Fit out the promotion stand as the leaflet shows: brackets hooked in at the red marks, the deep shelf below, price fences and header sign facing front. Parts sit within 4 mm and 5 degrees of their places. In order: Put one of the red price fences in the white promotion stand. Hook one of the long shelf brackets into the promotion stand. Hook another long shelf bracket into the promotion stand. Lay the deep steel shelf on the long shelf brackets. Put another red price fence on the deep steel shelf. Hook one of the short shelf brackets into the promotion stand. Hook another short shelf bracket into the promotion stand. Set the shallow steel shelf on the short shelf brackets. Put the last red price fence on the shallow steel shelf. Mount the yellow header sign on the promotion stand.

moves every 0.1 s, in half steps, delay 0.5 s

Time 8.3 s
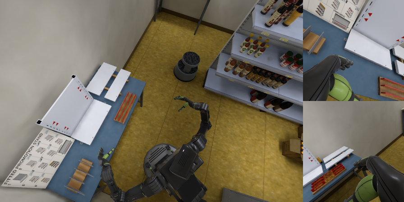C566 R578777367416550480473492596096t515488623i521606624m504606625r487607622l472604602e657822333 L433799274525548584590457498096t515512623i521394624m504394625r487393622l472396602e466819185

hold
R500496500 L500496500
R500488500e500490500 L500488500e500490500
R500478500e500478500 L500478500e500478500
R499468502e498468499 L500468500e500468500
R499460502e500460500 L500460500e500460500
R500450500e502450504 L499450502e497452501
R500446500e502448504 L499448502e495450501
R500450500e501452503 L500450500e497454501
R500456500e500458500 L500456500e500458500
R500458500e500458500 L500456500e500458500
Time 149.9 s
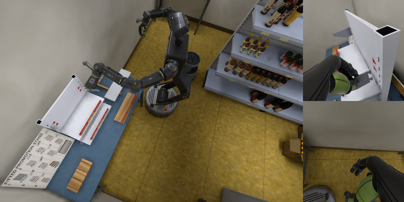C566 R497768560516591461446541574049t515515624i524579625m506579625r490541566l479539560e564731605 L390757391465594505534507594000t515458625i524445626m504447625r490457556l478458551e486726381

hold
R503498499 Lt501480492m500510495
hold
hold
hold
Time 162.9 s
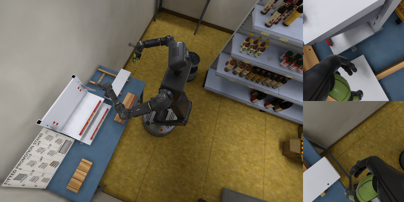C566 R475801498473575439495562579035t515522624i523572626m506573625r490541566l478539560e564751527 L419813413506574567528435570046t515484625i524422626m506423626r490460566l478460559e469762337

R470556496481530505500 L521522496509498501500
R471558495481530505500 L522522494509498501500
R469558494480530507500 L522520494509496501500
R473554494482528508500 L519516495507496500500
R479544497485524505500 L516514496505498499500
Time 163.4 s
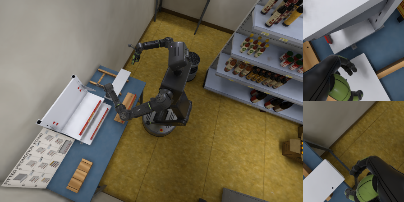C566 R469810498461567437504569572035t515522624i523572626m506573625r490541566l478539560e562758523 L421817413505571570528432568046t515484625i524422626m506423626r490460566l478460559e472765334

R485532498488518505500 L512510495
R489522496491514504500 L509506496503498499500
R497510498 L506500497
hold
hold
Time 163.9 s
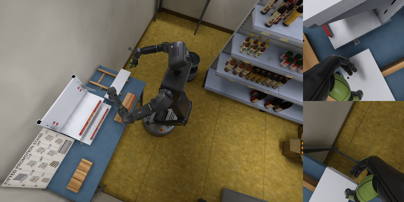C566 R460825497442553439517582555035t515522624i523572626m506573625r490541566l478539560e559767517 L426822412503566575526427563046t515484625i524422626m506423626r490460566l478460559e476768329

R500498500
hold
hold
R489508498t500498500i500501500m500501500
R480522495
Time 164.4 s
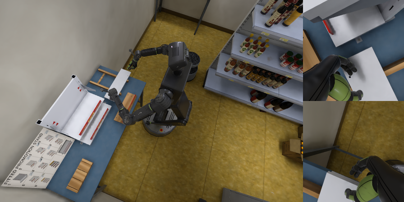C566 R458829497436549441520585549035t515522624i523572626m506573625r490541566l478539560e559769516 L428823412503565576525426562046t515484625i524422626m506423626r490460566l478460559e476769328

R479528488t500499500e473510482
R488526481e480508486
R492516477
R493504475 L503498499
R493498475
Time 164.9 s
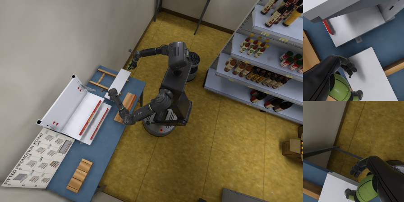C566 R455832497436549441520585549037t515521624i523573626m506573625r490541566l478539560e556771514 L428823412503565576525426562046t515484625i524422626m506423626r490460566l478460559e476769328

R494496478
R496496486
hold
hold
Rt500506500i500494500m500495500
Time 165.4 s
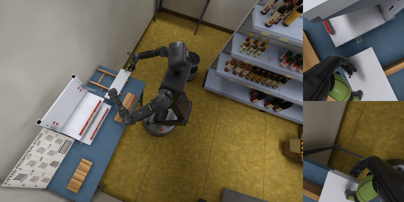C566 R452836491436549441520585549038t515520624i523573626m506574625r490541566l478539560e552772511 L428823412503565576525426562046t515484625i524422626m506423626r490460566l478460559e476769328

hold
Rt500505500i500496500m500495500
R501498498t500505500i500499499m500495500
Rt500504500m500495500
Rt500504500m500495500
Rt500501500m500499500
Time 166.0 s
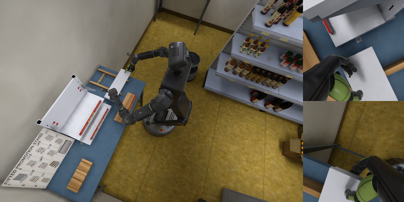C566 R451835490436549441520585549036t515522625i523572626m506572625r490541566l478539560e551773511 L428824412503565576525426562046t515484625i524422626m506423626r490460566l478460559e476769328

Rt501516495i499490498m500493497r500500499l501500498
Rt503532487i498482495m499485493r500500497l501500497
Rt505542478i497477492m499479489
Rt505539479r500500497l501500497
Rt505539480i498477492m499479490r500500497
Rt504538480l501500497
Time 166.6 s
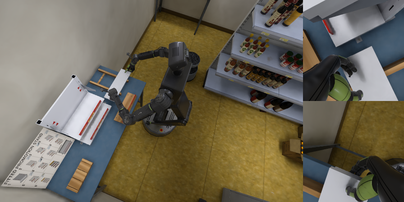C566 R451836490436549441520585549025t515528625i524570625m506565626r490541566l478539560e551773510 L428824412503565576525426562046t515484625i524422626m506423626r490460566l478460559e476769328

Rr500500497
Rl500500498
Rr500501497l500500498
hold
R502498501
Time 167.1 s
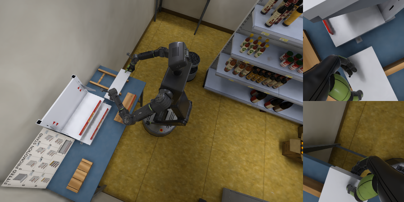C566 R451836489436548441519585549019t516532624i523569625m506564625r490540562l479539556e551773510 L428824412503565576525426562046t515484625i524422626m506423626r490460566l478460559e476769328

Rm500479489r500501498l500501499
hold
hold
R506498510m498479490r499501499l500501499
R510498522
R514498529
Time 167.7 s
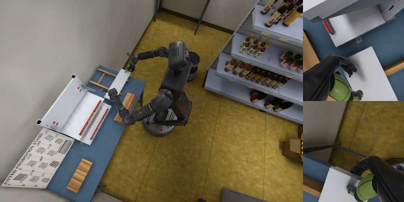C566 R451836489436548441519585548019t516532624i524568625m506564625r490541557l479539552e551773510 L428824412503565576525426562046t515484625i524422626m506423626r490460566l478460559e476769328

R514496529
R514496529
R512496528
R512496528
R513496526
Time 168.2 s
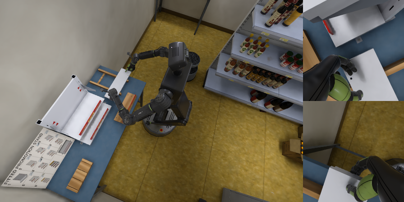C566 R452836492436548440519585548019t517532624i524568625m508564625r490542556l478541551e552773511 L428824412503565576525426562046t515484625i524422626m506423626r490460566l478460559e476769328

R512496523
R510496522
hold
hold
hold
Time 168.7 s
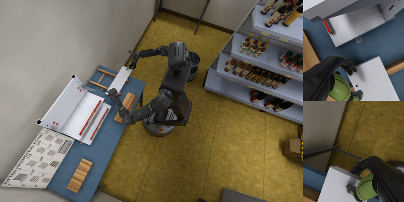C566 R455835500436548441519585548019t517532624i524568625m508564625r490542556l478541551e555771513 L428824412503565576525426562046t515484625i524422626m506423626r490460566l478460559e476769328

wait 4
R501496498
hold
hold
Rt501521492i499488497m498489495
Rt501500500i500499500m500499500
Rt500498500i500502500m500502500
Rt500497500i500504500m501504500
Rt499490500i500508500m500508500r500499502l500499502
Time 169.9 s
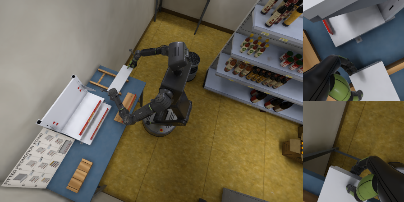C566 R457835503436549441519585549021t517531624i524569625m508565625r490542556l478541551e557771514 L428824412503565576525426562046t515484625i524422626m506423626r490460566l478460559e476769328

R501496498t498489500i499508500m499508500r501497503l501499505
Rt498493500m498505500r500498506
Ri500498500m498501500r500499504
Ri500494500r500500503l500500502
Rr500500502
Rr500500502l500500502
Rr500500502
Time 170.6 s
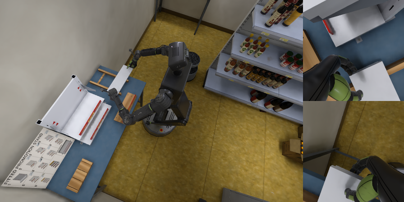C566 R457835503436549441519585549040t516521624i524579626m508574625r490540559l478540554e557771514 L428824412503565576525426562046t515484625i524422626m506423626r490460566l478460559e476769328

R504498505r500500502l500500502
R511498518r500500502
R515496530
R517492531501500498500l501499501
R516486521506496494500t500497500i500504499m500504500
R511478504510492490500i500504499
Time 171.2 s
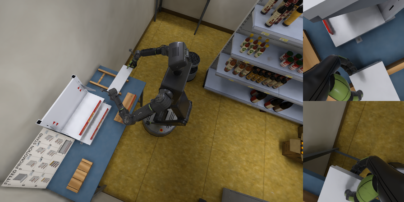C566 R457835503436549441520585549039t515520624i524574626m506574625r490540564l478540558e557771514 L428824412503565576525426562046t515484625i524422626m506423626r490460566l478460559e476769328

R510474490513492489500i500503500e490478510
R511474485514492487500
R509476489511492488500 L501498498
R506482490508494491500
R505486491506496494500
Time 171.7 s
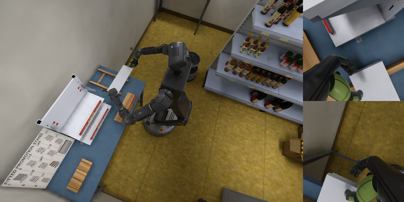C566 R460834509437551441521584551040t515519624i524574625m506575625r490540566l479539560e559769516 L428824412503565576525426562046t515484625i524422626m506423626r490460566l478460559e476769328

hold
hold
hold
R499508497 L493510500502502501500
R500518496 L485526503502504501500
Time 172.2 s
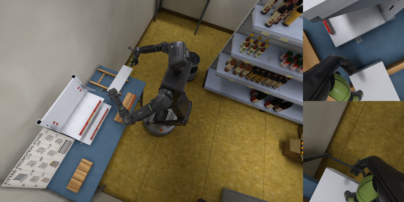C566 R462829507448564444525575561045t515517624i524577625m507578625r490540566l479539560e556764519 L428824412503565576525426562046t515484625i524422626m506423626r490460566l478460559e477769328

R500526493 L482536503500506500500
R500528493500502500500 L484540504
R496522486 L493542505500502500500
R494512483500502500500 L503540506
R495502481 L508526514
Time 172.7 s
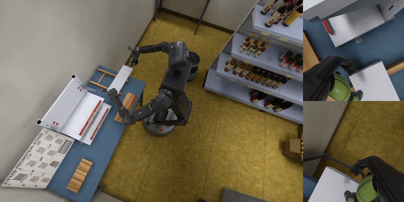C566 R462829507448565444525574562045t515517624i524577625m507578625r490540566l479539560e556764518 L427824412503565576525426562046t515484625i524422626m506423626r490460566l478460559e477769328

R495498481 L513512521
R494496483 L512502523
R495496485 L511498520
L507496511
L504496505
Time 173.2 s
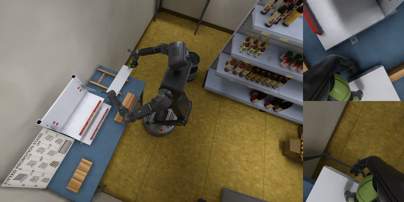C566 R461836503448564444526575561045t515517624i524577625m507578625r490540566l479539560e554768515 L424836414506564576527425561046t515484625i524422626m506423626r490460566l478460559e477773335

hold
Rt500505500i500495500m500495500 Lt500493500i500506500m500506500
hold
Ri501500500m500495500 Li500506500m500506500
Rt500503500i500501500m500495500 Lt500495500m500506500
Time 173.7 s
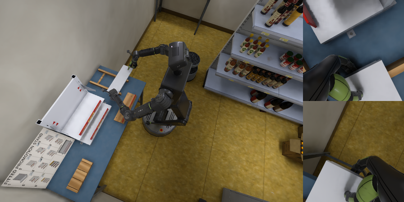C566 R460835501448565444526574562046t515517624i524577625m507578625r490540566l479539560e553768514 L426837418506565576527426561046t515484625i524422626m506423626r490459566l478460559e478774337

Rt500503500m500495500 Lt500495500i500501500m500506500
R500498496m500495500 Lt500500499m500506500
Rt500503500m499500500 Lm500506499
Rm500501500 Lt501489498i499507499m500504498
Rt500503501 Lt502472492i498515496m500512494r500500498l501500498
